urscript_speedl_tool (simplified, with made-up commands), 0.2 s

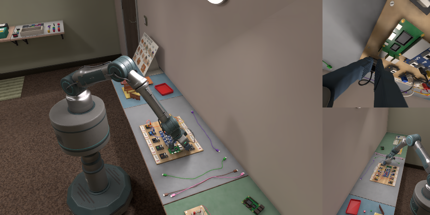R 119 1022 1028, 38 88 28, -54 -3 84, 9. Base. Camera 1063, -2 58 81, 100 3 0

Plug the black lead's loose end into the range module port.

speedl(in_tool([0.008, -0.003, 0.007, 0.00, 0.00, 0.00]), a=5)
rq_move(235)
set_base([0.000, 0.000, 0.00])
